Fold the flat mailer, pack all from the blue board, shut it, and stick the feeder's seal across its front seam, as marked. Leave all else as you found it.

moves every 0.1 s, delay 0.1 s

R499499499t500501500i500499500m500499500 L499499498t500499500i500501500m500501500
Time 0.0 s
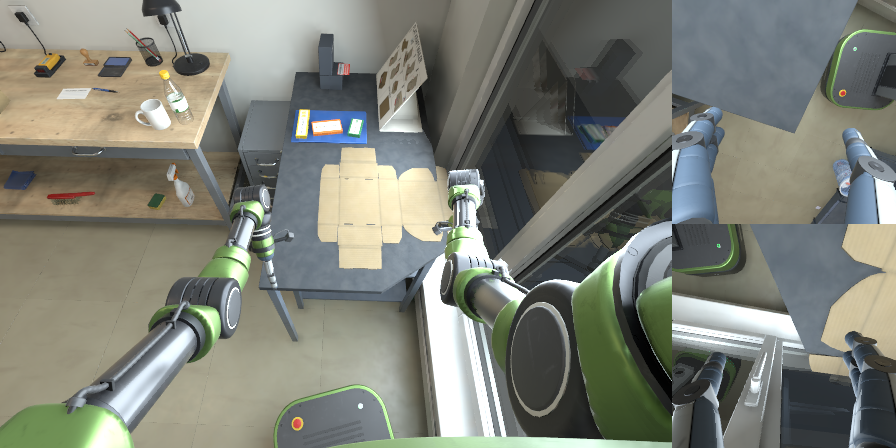C558 R583721367500600500478500597126t500425646i512574647m488574647e557641304 L444721355500600500522500403126t500575645i512426647m488426647e438634291 E487557

R497496500504497500500t500509500i500491500m500491500 L494501500503500499500t500491500i500509500m500509500
R493491502510493501500t500512500i500488500m500488500 L486505502508500498500t500488500i500512500m500512500
R486486504516490501500t500511500i500489500m500489500 L478505502513500497500t500489500i500511500m500511500
R478481506519489501500t500510499i500490499m500490499 L472503500516500496500t500489500i500511500m500511500
R471478508521489500500t500511500i500489500m500489500 L470497497517500496500t500489500i500511500m500511500
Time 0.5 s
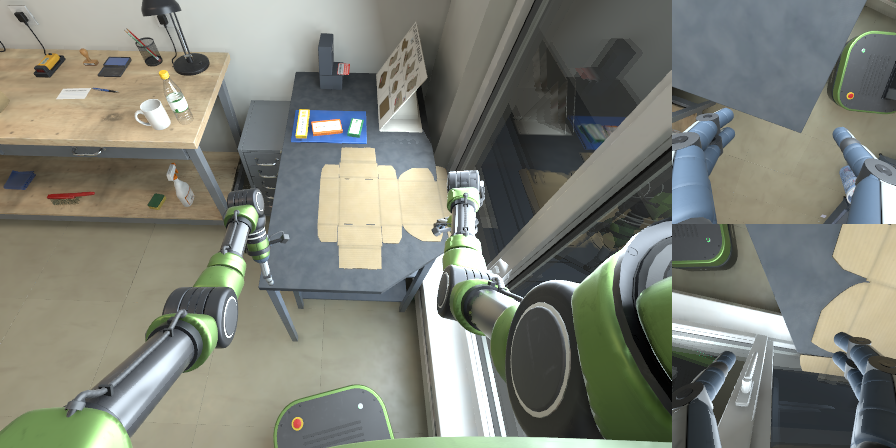C558 R580719369499600510471490595106t500437646i512561647m488561647e555644298 L440722356502600508523507403107t500563646i512439647m488439647e436636287 E487557

R466477509521490500500t500511500i500489500m500489500 L470492493517500496500t500489500i500511500m500511500
R464477509521492500500t500512500i500488500m500488500 L472488490516500496500t500489500i500511500m500511500
R462477508521493501500t500511500i500489500m500489500 L475485486516500495500t500489500i500511500m500511500
R461476506520495501500t500511500i500489500m500489500 L478483483517500496500t500489500i500511500m500511500
R461476502519497502500t500511500i500488500m500488500 L481481480517500496500t500489500i500511500m500511500
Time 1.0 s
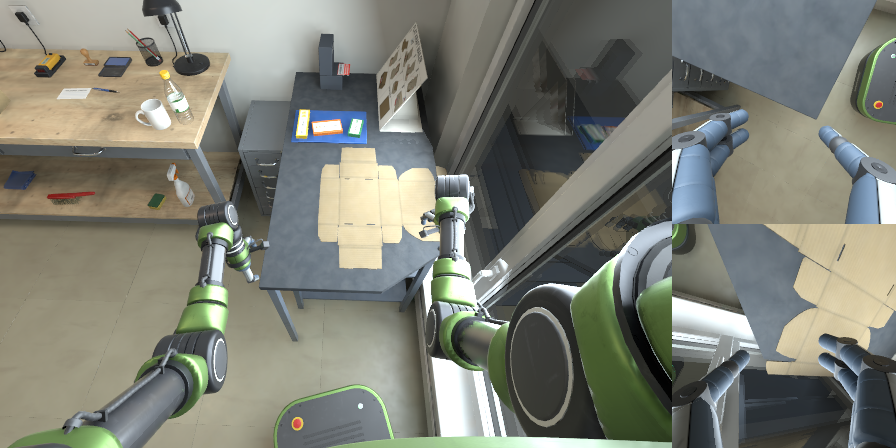C558 R568711374496593536460465585073t500454646i512544647m488544647e549652284 L430719354508595529524527407074t500546646i512455647m488455647e432647271 E487557

R460475498518499502500t500501500i500499500m500499500 L485479478517501498500t500497500i500501500m500501500
R461475494517501503500t500510498i500492499m500492499 L488477478517501499500t500491498i500507499m500507499
R460476490515502504500t500504500i500496500m500496500 L491475478517502500500t500496500i500504500m500504500
R462478485514502505500t500505500i500495500m500495500 L492474478517502502500t500495500i500505500m500505500
R462480481512502506500t500510499i500492499m500492499 L495474478516502503500t500493499i500505499m500505499
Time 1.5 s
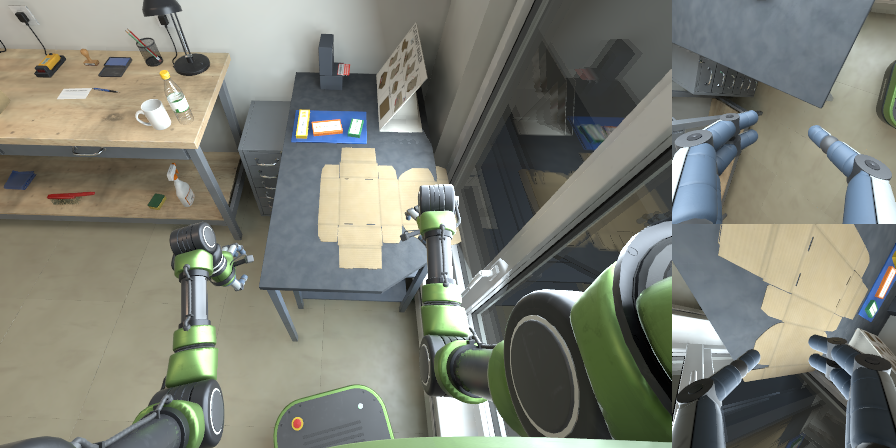C558 R553701374494582556461446575052t500465645i512534647m488534647e545655271 L424711347511586550523546414054t500535645i512464647m488464647e432654252 E487557

R463481478510501506500t500520495i500484497m500484497 L496474478515502504500t500481495i500514497m500514497
R463483476508500507500t500499500i500501500m500501500 L498474478514503504500t500501500i500501500m500501500
R464485475507499507500i500505501m500505501 L499474478513503505500
R464487473506497508500 L500474478512504506500
R465488473505496508500 L500473478511504506500
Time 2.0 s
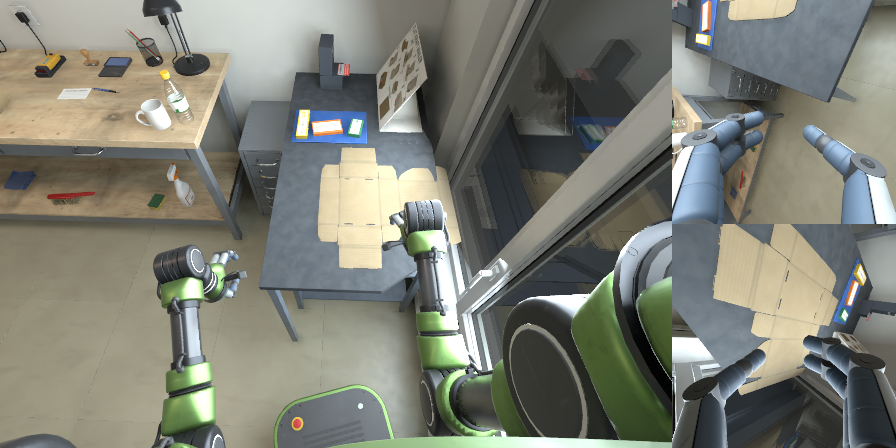C558 R538694366488574566467434568044t500469645i512531646m488531646e544657257 L423701340509576565518563424046t500532645i512469646m488469646e435657235 E487557

R465488472505495508500 L500473479511504507500
R466488472505494509500 L500473479510503507500
R466485472505493509500 L499473481510503508500
R467482473506492510500 L499472481510503508500
R470480476506492509500 L498473483510503508500
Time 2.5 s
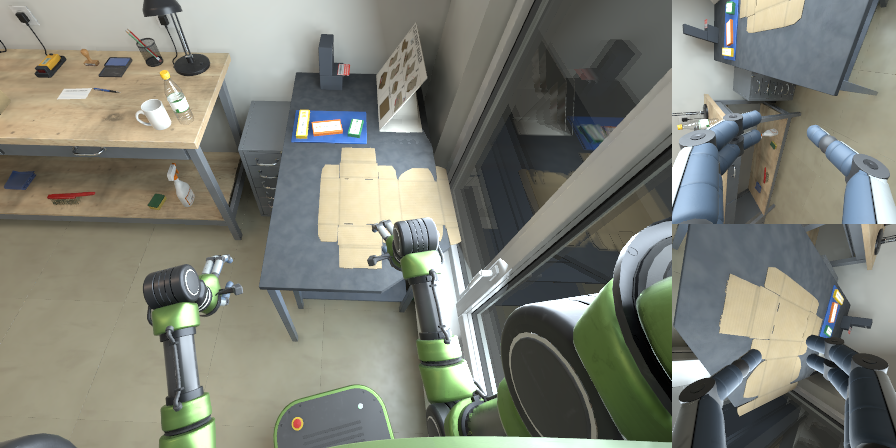C558 R524689356476568570470427561049t500466645i512532647m488532647e545656245 L423690332506567574508574433050t500534645i512467646m488467646e438656222 E487557

R475479480507492508500 L499475485509503507500
R481480484506494507500 L498480489508502506500
R486483489506495506500 L499484492506502505500
R491488492 L499490494
R495493496
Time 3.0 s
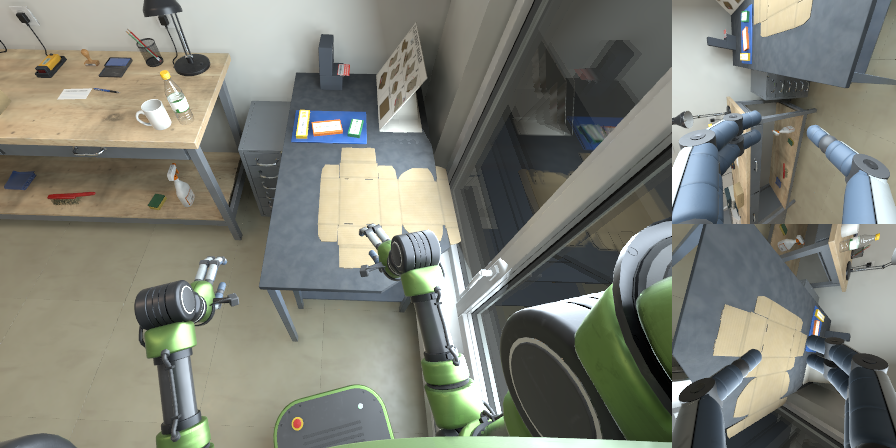C558 R515682350463559572473419552049t500466645i512532647m488532647e547655237 L422682328503559581499581441050t500534645i512467646m488467646e441655212 E487557

R498497498501499501500 L500497498
L500499499501500500500
hold
hold
hold
hold
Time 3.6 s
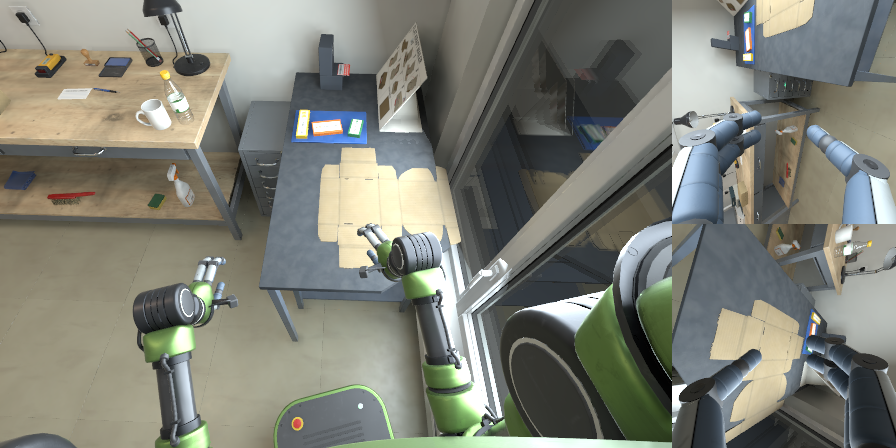C558 R514681349462557572473418551049t500466645i512532647m488532647e548655235 L422681328503557582498582443050t500534645i512467646m488467646e441655211 E487557

L500499499
R500499498
L500499498
hold
hold
L501499499
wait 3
B501503498
B502508495
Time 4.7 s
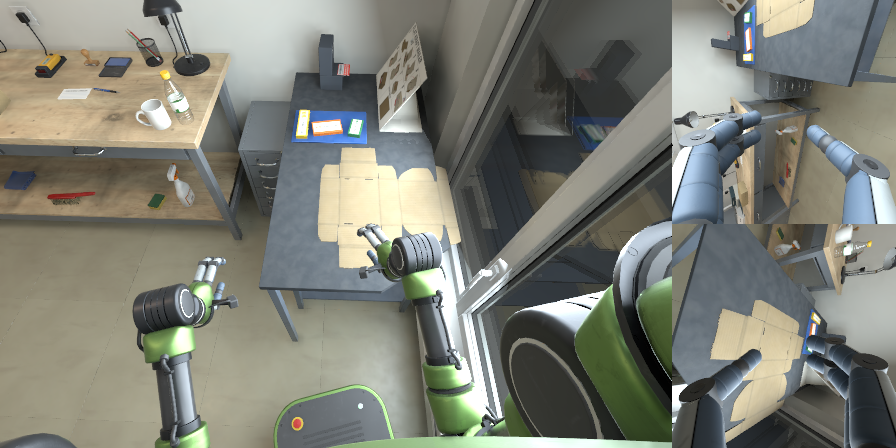C558 R514681349462557572473418551049t500466645i512532647m488532647e548654235 L422681327503557582498582443050t500534645i512467646m488467646e441654211 E487557

B504514491
B506519487
B508525483
B509530480
B511535477
